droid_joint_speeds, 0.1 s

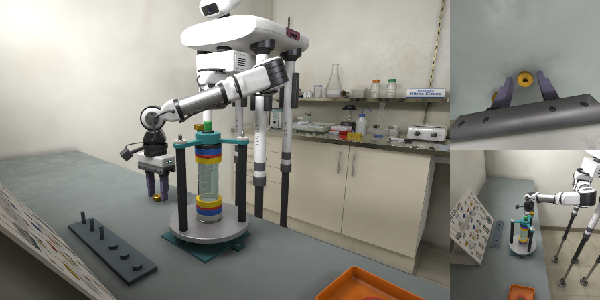R joints -75 102 106 120 88 70 -45, 637 129 19, 0 0 -100, 4 -100 0, 46. Torso joints 678. Base. Camera 1073 735 302, -76 -62 -20, -63 78 0

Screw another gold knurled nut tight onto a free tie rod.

[0.00, 0.00, 0.00, 0.00, 0.00, 0.00, 0.00, 0.83, 0.000, 0.000, 0.000, 0.00]
